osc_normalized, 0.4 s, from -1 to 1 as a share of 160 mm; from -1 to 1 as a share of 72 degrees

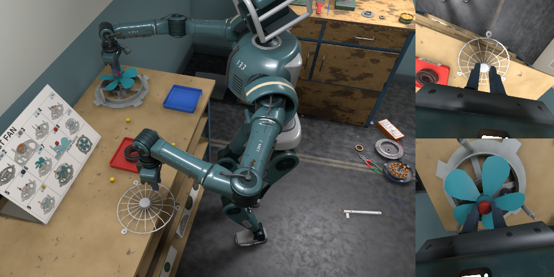R 638 -293 114, 0 0 -100, 19 98 0, 26. L 429 366 149, 0 0 -100, 20 98 0, 20. Base. Camera 286 989 1065, -3 -66 -75, -100 7 -2

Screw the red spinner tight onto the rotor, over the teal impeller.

[0.006, 0.003, -0.029, -0.001, 0.000, -0.386, 1.00, 0.000, 0.000, 0.000, 0.000, 0.000, 0.000, 0.64, 0.000, 0.000, 0.000]
